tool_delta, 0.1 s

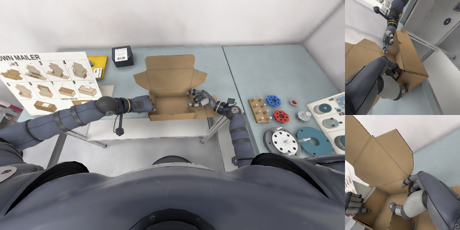R 90 536 350, -97 21 -8, -9 -7 99, 29, tips 27 20 124, 19 85 126, 6 44 73, -10 40 65, -21 39 59. L -117 548 300, 9 91 41, -98 14 -11, 3, tips 17 -37 123, 19 -65 126, 6 -44 66, -10 -41 59, -22 -41 54. Base. Head -2 64. Camera 1448, 0 90 44, 100 0 0

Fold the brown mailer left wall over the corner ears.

R486496502501500503510t488489500i496500500m500500499r500500500l500500500 L499501500500500500498t502477490i502531486m500500499r500499499l501500499 B500500500
